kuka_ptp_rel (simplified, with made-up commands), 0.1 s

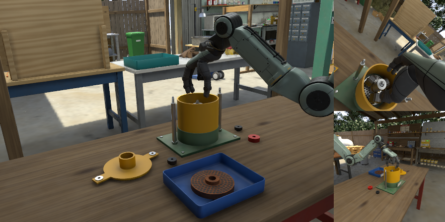R joints -3 36 96 -12 -96 15, 753 16 199, 0 0 -100, 96 -29 0, 69, tips 20 12 148, 31 100 150, 8 101 150, -14 48 79. Torso joints 625. Camera 217 865 459, 60 -74 -32, -79 -62 -4

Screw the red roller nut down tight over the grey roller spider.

PTP_REL {A1 -0.03, A2 -0.93, A3 2.99, A4 0.18, A5 -2.10, A6 -0.78}
GRIP(69.7)
